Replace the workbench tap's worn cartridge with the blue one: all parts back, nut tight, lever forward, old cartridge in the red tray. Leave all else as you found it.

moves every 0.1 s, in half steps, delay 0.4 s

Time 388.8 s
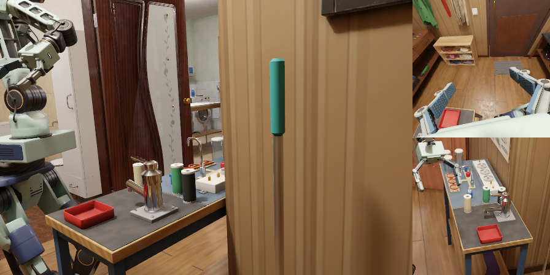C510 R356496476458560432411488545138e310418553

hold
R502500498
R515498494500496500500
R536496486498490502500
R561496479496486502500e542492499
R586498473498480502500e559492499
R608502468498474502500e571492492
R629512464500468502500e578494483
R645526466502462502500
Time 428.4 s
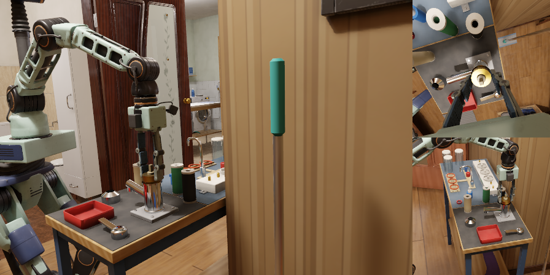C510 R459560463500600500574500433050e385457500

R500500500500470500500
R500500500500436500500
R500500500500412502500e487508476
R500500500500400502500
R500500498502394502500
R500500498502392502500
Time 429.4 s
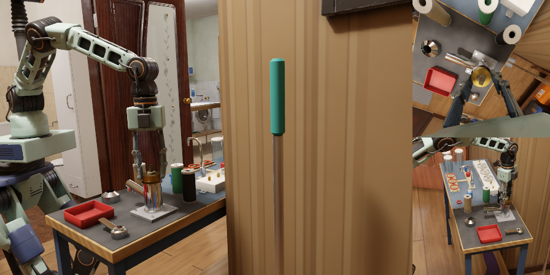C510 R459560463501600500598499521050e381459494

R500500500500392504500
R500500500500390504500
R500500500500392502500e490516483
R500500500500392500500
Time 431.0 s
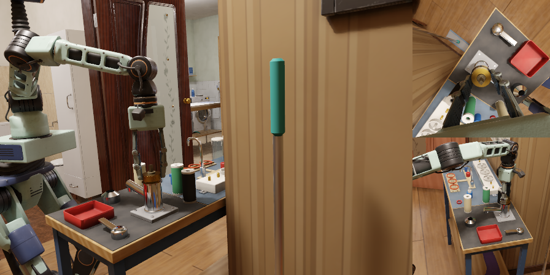C510 R459559463501600500408501460050e373472479

R500500500500456502500
hold
hold
hold
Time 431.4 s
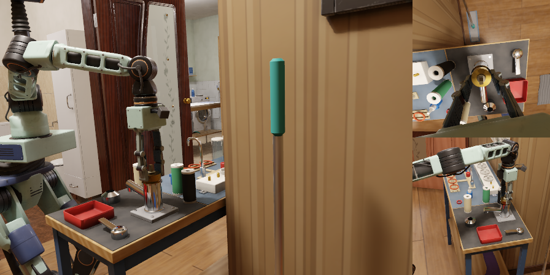C510 R459559463501600500460501409050e373476477

R498500500498500500510
hold
R500500500
hold
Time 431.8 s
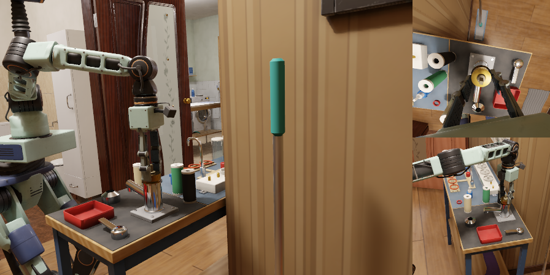C510 R459559463500600501471501404050e373476477

R500500500500518500500e502506498
R500500500500548500500
R500500500500574500500
R500500500500596498500
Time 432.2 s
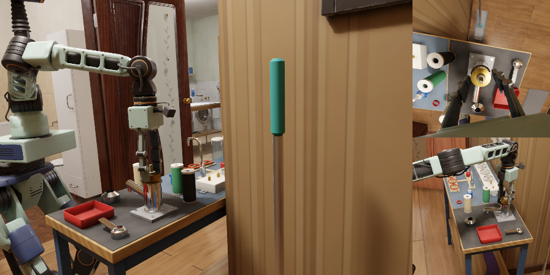C510 R459559463500600500471500404060e373476477

R500500500500606498500e503484508
R500500500498608498500
R500500500498610500500
R500500500500608498500e507488511
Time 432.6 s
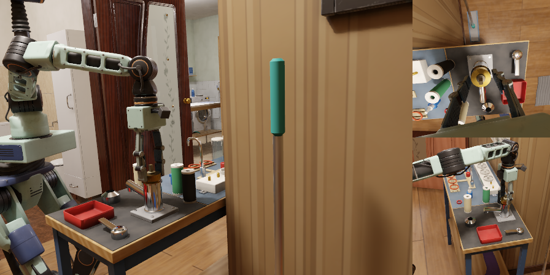C510 R459559463500600500442500419060e373475478

R502500500500608498500
R500500500500610498500
R502498500500608498500
R500500500500608500500e507488513
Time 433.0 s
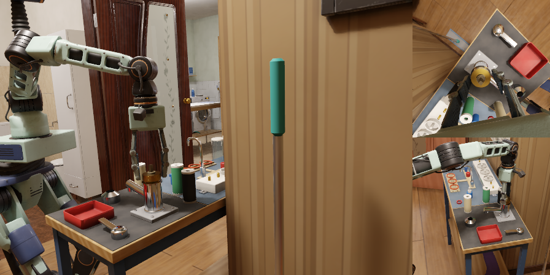C510 R459559463500600499400500498060e375470481

R500500500500608500500
R498500500500610498500
R500500500498608498500
R500500500498608500500e508488515
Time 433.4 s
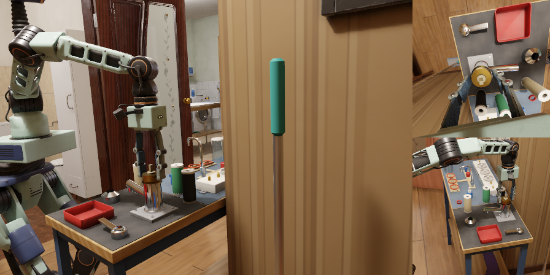C510 R459559463500600500431500573060e376467484

R502500502500608498500
R500500498500608498500
R500498500500610498500
R500500502500608498500
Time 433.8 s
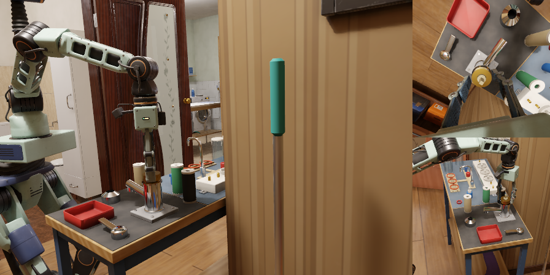C510 R459559463500600500507500600060e378463488

R500500500500608498500
R500500500500608500500e508494515
R500500500500608500500
R500500500500606498500
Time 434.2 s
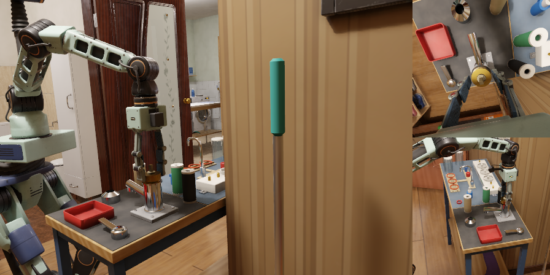C510 R459560463500600500572500569060e380461491

R502498500498600498500
R500500500500588500500
R500500500500560500500
R500500500500528500500
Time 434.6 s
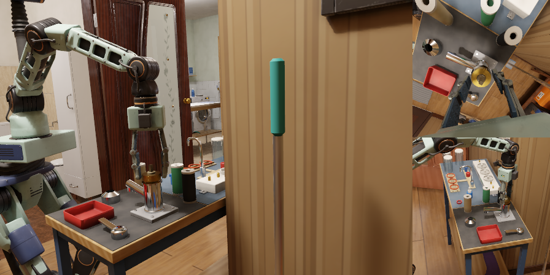C510 R459560463500600501600500493060e383459495

hold
R500500500
R500500500500500500479
hold
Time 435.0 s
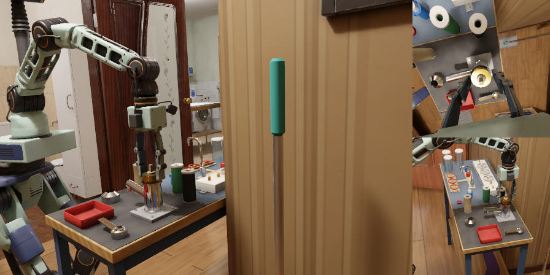C510 R459560463500600500574500433060e385457499

hold
hold
hold
hold
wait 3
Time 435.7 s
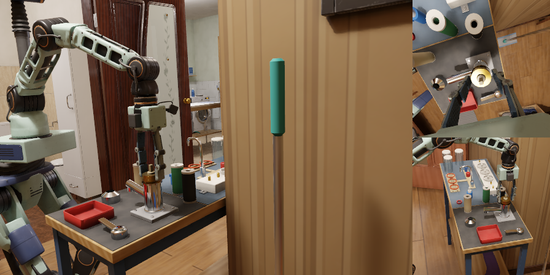C510 R459560463500600500574500432060e385457500

hold
hold
hold
R500500500500468500500
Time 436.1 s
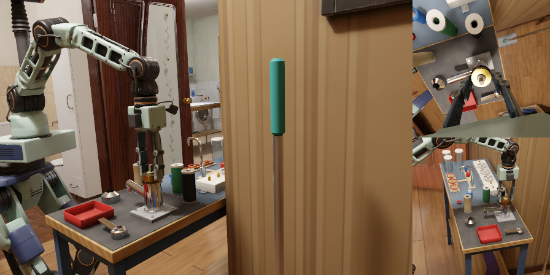C510 R459560463500600500574500432051e385457500

R500500500500434500500
R500500500500412500500e486508478
R500500500500398502500
R500500500500392502500
R500500498500390502500
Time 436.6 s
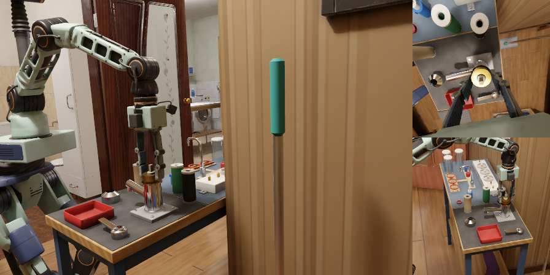C510 R459560463500600500588500452050e385457498

R500500498502392502500e489516475
R500500498502392504500
R500500498500392504500
R500500500498390502500e490516479
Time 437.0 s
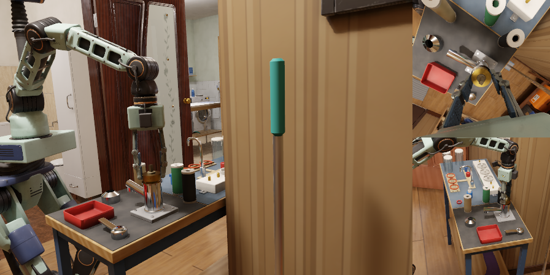C510 R459559463501600500595499530050e381459494

R500500500498392502500
R500500498500390502500
R500500498500390502500
R500500498498392502500
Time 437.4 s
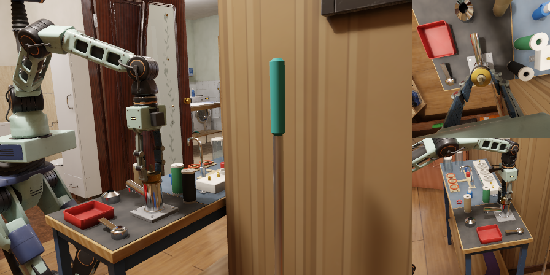C510 R459559463500600501551499586050e380462490

R500500498500392502500e492518483
R500500498500390502500
R500500498500390500500
R500500498500390502500e492518485
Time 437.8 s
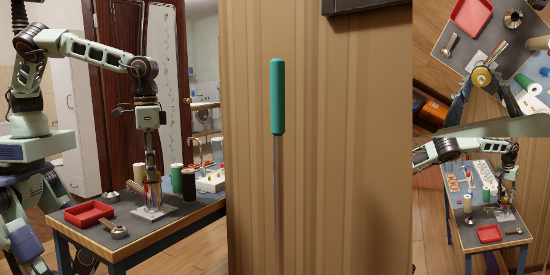C510 R459559463500600501471499596050e377465486

R500500498500392502500
R500500498502392502500
R500500498502392502500
R500500498500392502500e498522486
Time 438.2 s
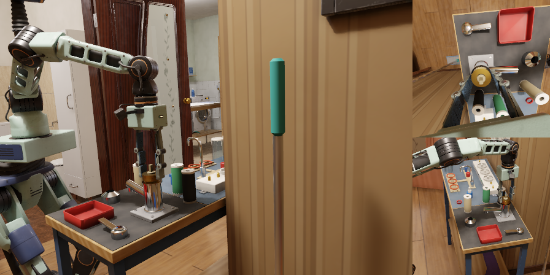C510 R459559463500600500409500542050e376468483

R502500498500392502500
R502500498500392504500
R502500498498404502500
R500500498498424502500e497512494
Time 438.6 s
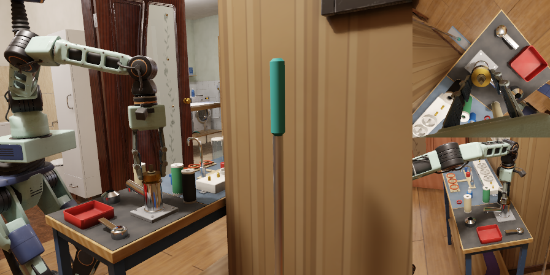C510 R459559463501600500412501452050e373473479

R500500498498456502500
hold
hold
hold
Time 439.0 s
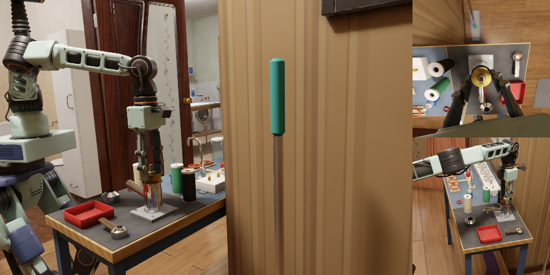C510 R459559463501600500459501409050e373475478

R500500498498502500510
hold
hold
hold
R502500502500516500500
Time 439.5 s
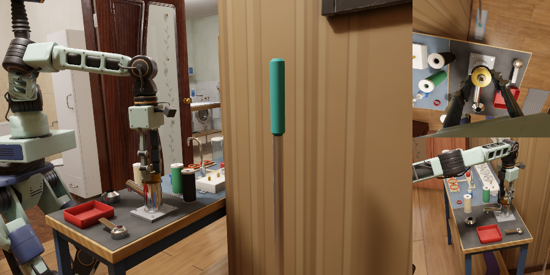C510 R459559463500600501471501404050e373477477

R500500502500546500500
R500500500500576500500
R500500502500596498500e503488506
R500500502498604498500
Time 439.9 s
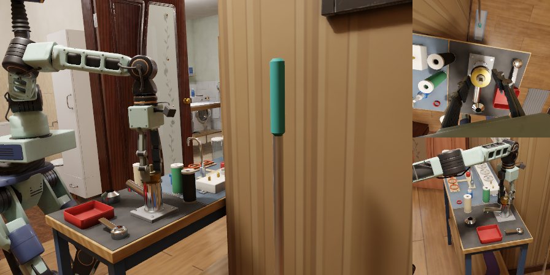C510 R459559463500600500469500405061e373476477

R500500500498608498500
R500500500500608498500
R500500500500608498500e507490509
R500500500500610500500
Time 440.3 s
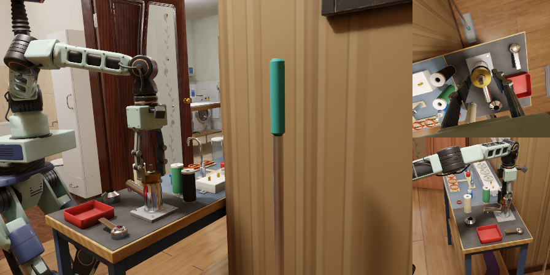C510 R459559463500600500420500440061e374473479

R500500500500608500500
R500500500500610498500
R500498500500610498500
R500500500500610498500e507486513
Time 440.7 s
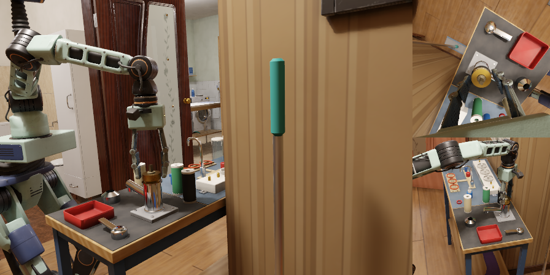C510 R459559463500600500402500518061e375470482

R500500500498608498500
R498500500498608500500
R500498500500610498500e508486515
R500500500500608498500
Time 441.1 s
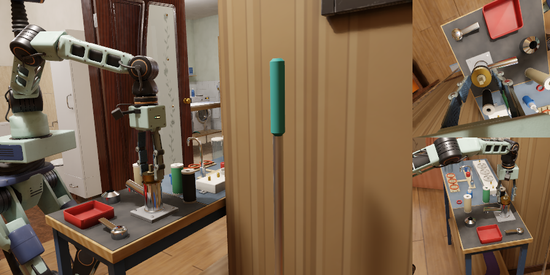C510 R459559463500600500449500586061e377466485

R498500500500608498500
R502500502500608498500
R500500500500608500500e510492515
R500500500500610500500
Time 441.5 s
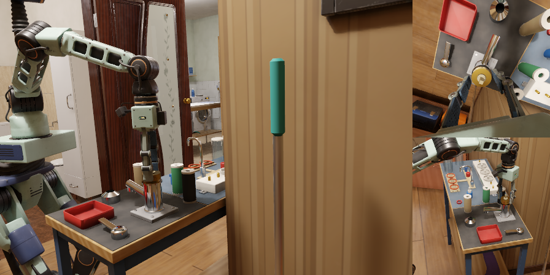C510 R459559463500600500528500596061e379463489

R500500500500610498500
R500500500498610498500
R500500500498608498500
R500500500500602498500e508492515
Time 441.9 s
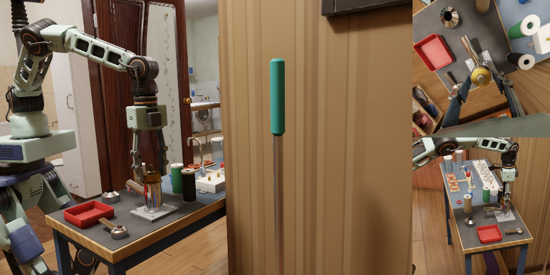C510 R459559463500600500590500544061e381460493

R500500500500586500500
R500500500500560500500
R502498502500526500500
hold
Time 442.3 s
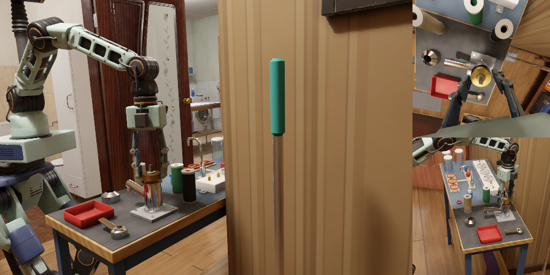C510 R459559463500600500596500472061e384458497

hold
R500502500500498500479
hold
hold
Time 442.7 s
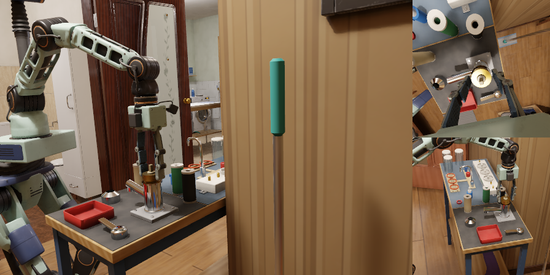C510 R459559463500600500574500432061e385457499

hold
hold
hold
hold
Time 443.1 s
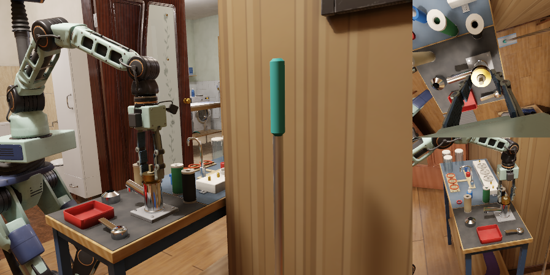C510 R459559463500600500574500433051e385457499

hold
R500500500500470500500
R500500500500436500500
R500498500500412500500
R500498498500398502500e485510476
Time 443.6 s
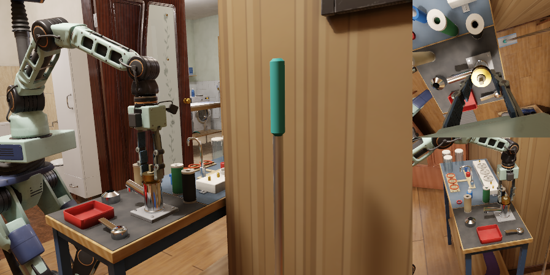C510 R459559463500600500574500433050e385457499

R500498498500392502500
R500498498502392502500
R500498498502390502500
R500498498500392502500
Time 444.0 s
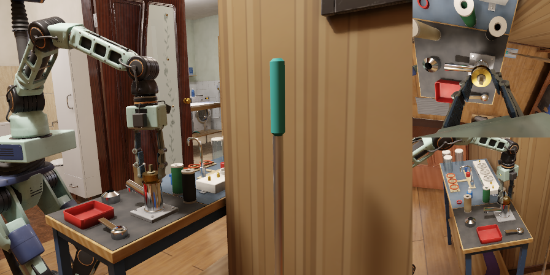C510 R459559463500600500599500490050e383458496

R500498498498390502500e490514481
R500496498498390502500
R500496498500392502500
R500496498500390504500e494518483
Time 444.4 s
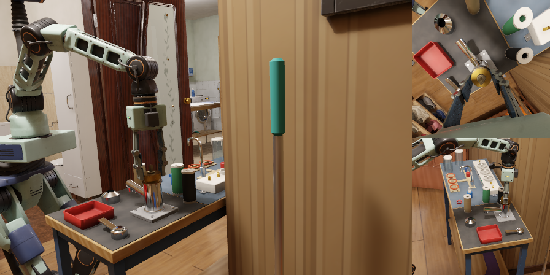C510 R459559463501600501575499566050e380460491

R500496498498392502500
R500496498498390500500
R500496498500392500500e490514485
R500496498500390502500
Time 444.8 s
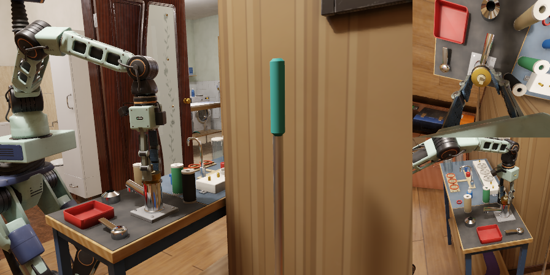C510 R459559463500600501512499599050e378463488

R500494498500390502500e492516485
R500494498500392502500
R500494498502390502500
R500494498502392502500e493520487
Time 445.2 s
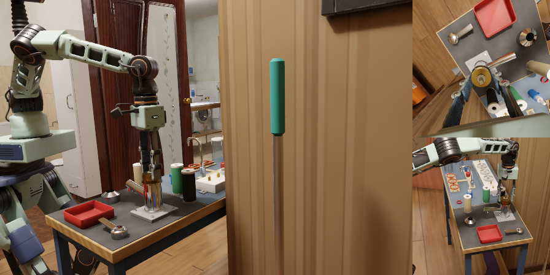C510 R459559463500600500426500568050e376467484

R500494500500390502500
R500494500500390502500
R500494500500390502500e495516489
R500494500500392502500
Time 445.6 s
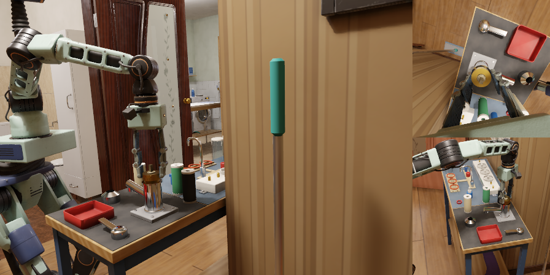C510 R459558463500600500400500492050e374471480

R500492500500406502500
R500498500500424502500
R500502500502456500500
R500502502502486500500
